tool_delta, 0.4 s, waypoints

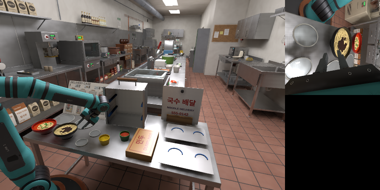R -409 550 833, -71 70 -4, -70 -71 -4, 30. Base. Camera 634, 0 36 93, 100 -1 0

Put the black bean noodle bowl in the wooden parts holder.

R498501545
